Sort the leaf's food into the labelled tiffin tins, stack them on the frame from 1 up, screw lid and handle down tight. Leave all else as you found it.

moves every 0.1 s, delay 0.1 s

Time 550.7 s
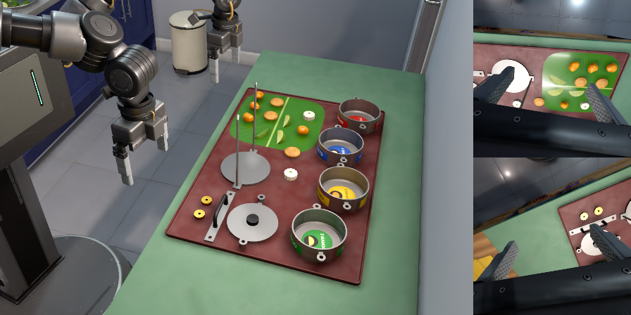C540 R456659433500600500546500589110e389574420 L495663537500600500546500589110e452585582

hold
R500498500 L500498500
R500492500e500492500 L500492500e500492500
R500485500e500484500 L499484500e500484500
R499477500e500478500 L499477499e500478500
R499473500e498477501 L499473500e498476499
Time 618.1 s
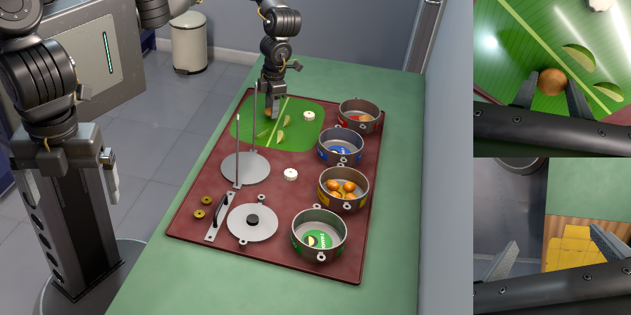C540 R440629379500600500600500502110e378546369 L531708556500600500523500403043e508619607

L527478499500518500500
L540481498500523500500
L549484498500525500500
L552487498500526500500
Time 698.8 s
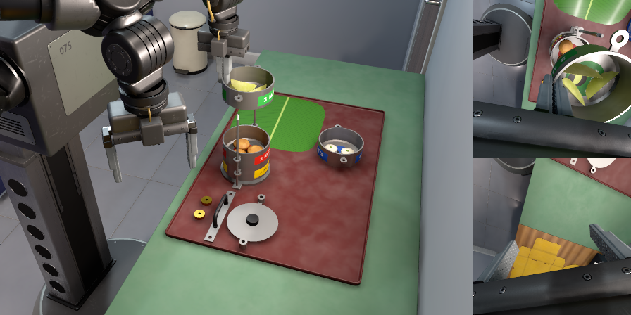C540 R469629395500600500596500529110e411547369 L495651499500600499595500470003e513562555

L500507500
hold
hold
hold
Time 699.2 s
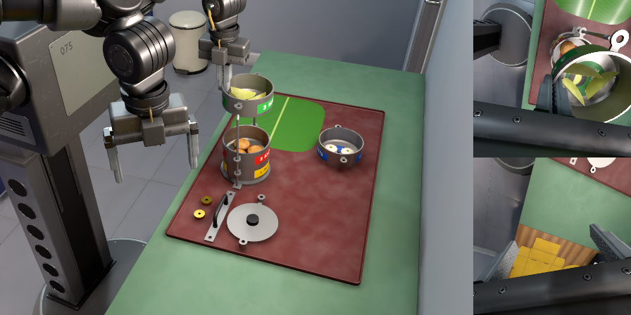C540 R469629395500600500596500529110e411547369 L495653499499600499595500470003e514563555

L500500500
L500502500
L500507500500501500500e501501496
L500510499
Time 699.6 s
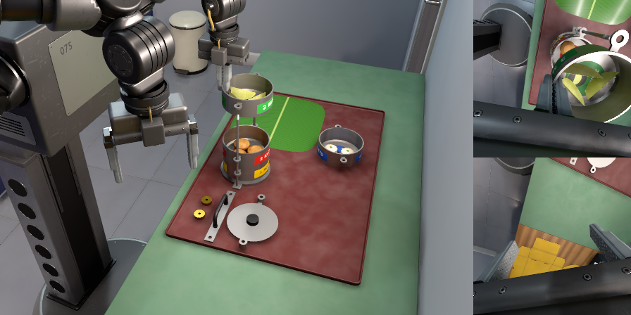C540 R469629395500600500596500529110e411547369 L495654499499600499595501470003e514564554

L500510499
L500510500
L500509501
L500507501
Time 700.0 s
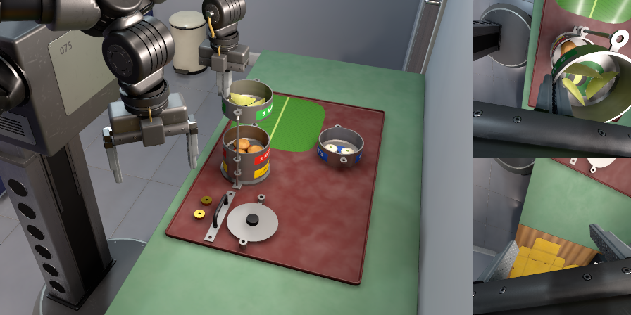C540 R469629395500600500596500529110e411547369 L495659498499600500595501469003e516566552

hold
hold
hold
L499499499500500499500
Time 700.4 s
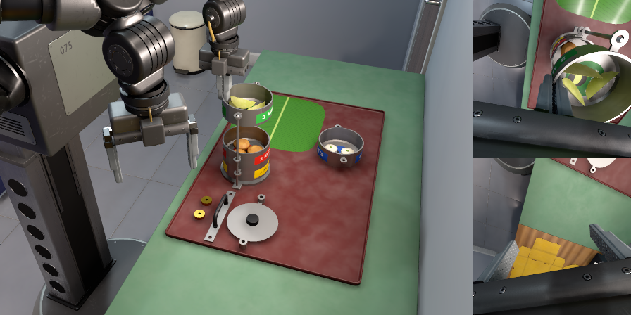C540 R469629395500600500596500529110e411547369 L495660499499600500595501469003e516567552

hold
L500500500
L500502500
L500504500
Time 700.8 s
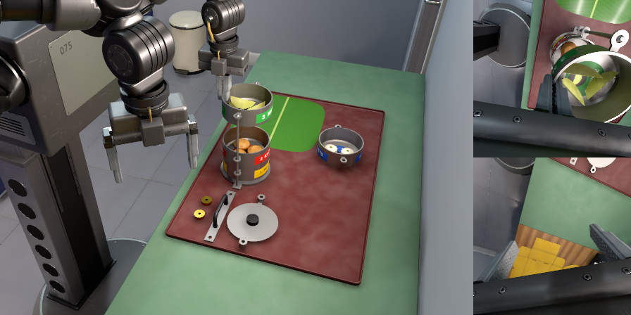C540 R469629395500600500596500529110e411547369 L495660498500600500595500469003e517567551

L500504500
L500502500
hold
hold
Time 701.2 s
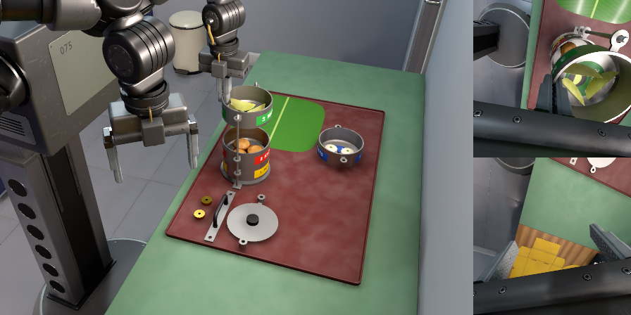C540 R469629395500600500596500529110e411547369 L495662498500600500595500469003e517568551

L500508500
L500519500
L500530500500499500500
L500536500
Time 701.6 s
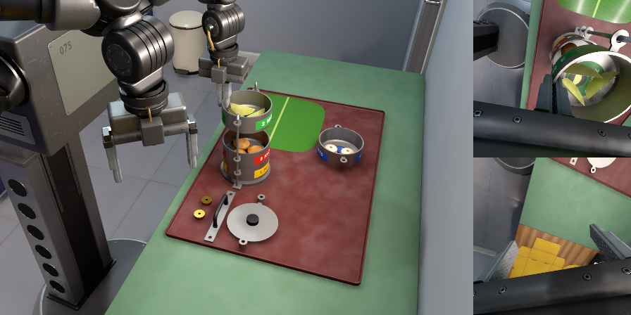C540 R469629395500600500596500529110e411546369 L495669498499600500595500469003e520573548

L500534500
L500525501e508519492
L499516501e504511495
L499510500499500500516e502507497
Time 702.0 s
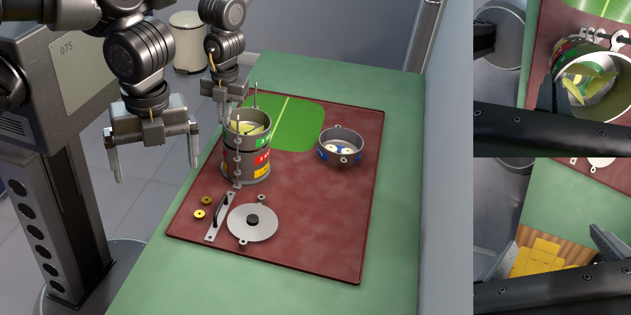C540 R469629395500600500596500529110e411547369 L495680499499600500595501470003e524582544

L499505500e501504499
hold
hold
hold
